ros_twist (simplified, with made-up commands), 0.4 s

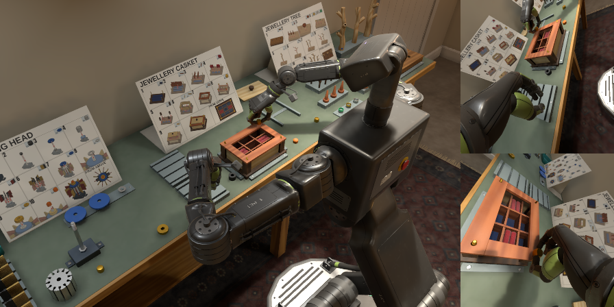R 536 -94 81, 7 1 -100, 37 93 3, 7, tips 18 31 106, 18 62 108, 6 43 69, -10 40 61, -21 40 55. L 370 279 125, -1 -1 -100, -64 77 0, 13, tips 15 -33 124, 23 -61 125, 6 -61 126, -9 -40 66, -21 -39 59. Base. Camera -391 886 1125, 56 -50 -67, -67 -74 -1

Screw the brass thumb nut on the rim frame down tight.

right_twist: {linear: {x: -0.003, y: -0.001, z: -0.001}, angular: {x: 0.09, y: 0.02, z: -1.31}}
right_gripper: {position: 0.000}
right_thumb: {thumb_x: 0.000, thumb_y: 0.000, thumb_z: 0.000}
right_index: {index_x: 0.000, index_y: 0.000, index_z: 0.000}
right_middle: {middle_x: 0.000, middle_y: 0.000, middle_z: -0.012}
right_ring: {ring_x: 0.000, ring_y: 0.000, ring_z: -0.006}
right_little: {little_x: -0.002, little_y: 0.002, little_z: -0.009}
left_twist: {linear: {x: 0.000, y: 0.001, z: -0.001}, angular: {x: 0.00, y: 0.00, z: 0.00}}
left_gripper: {position: 0.013}
left_thumb: {thumb_x: 0.000, thumb_y: 0.000, thumb_z: 0.000}
left_index: {index_x: 0.000, index_y: 0.000, index_z: 0.000}
left_middle: {middle_x: 0.000, middle_y: 0.000, middle_z: 0.000}
left_ring: {ring_x: 0.000, ring_y: 0.000, ring_z: 0.000}
left_little: {little_x: 0.000, little_y: 0.000, little_z: 0.000}
cmd_vel: {linear: {x: 0.000, y: 0.000}, angular: {z: 0.000}}
